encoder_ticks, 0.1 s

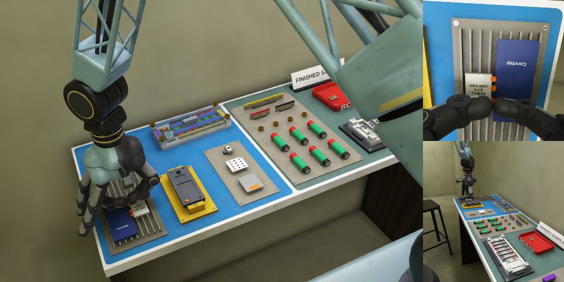R joints -15 46 11 110 -18 25 -51, 626 247 29, 1 0 -100, 0 100 0, 0, tips 0 -14 158, 30 101 174, 0 9 160, -30 95 177. Torso joints 549. Base. Camera -24 287 670, 73 -28 -62, -40 -91 -7
1876,2569,2170,3301,1839,2336,1471,0,0,-14,158,30,101,174,0,9,160,-30,95,177,549,0,0,2048

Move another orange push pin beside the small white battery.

1875,2572,2169,3300,1839,2335,1472,0,0,-7,154,30,108,170,0,1,156,-30,95,177,549,0,0,2048
